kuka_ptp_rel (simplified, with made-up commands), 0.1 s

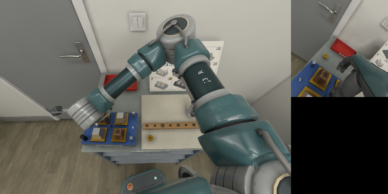R joints 96 7 -113 117 -128 89 -48, 433 96 148, 4 6 -100, 97 -25 2, 46, tips 15 16 124, 24 77 125, 7 77 125, -10 40 66, -21 39 60. Torso joints 786. Base. Head -16 55. Camera 123 -21 646, 55 -16 -82, -27 -96 0

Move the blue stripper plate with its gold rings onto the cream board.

PTP_REL {A1 -0.42, A2 -0.31, A3 -0.02, A4 1.85, A5 -0.05, A6 1.56, A7 2.57}
GRIP(45.4)
